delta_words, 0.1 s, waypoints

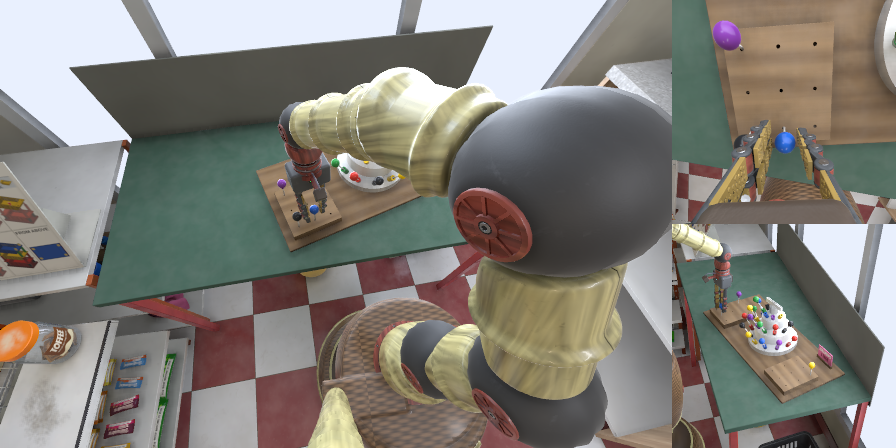R -60 632 379, 1 100 -5, 91 1 41, 34. Camera 717, 0 88 47, 100 0 0

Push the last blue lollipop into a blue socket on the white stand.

R down 9 tipaway 0
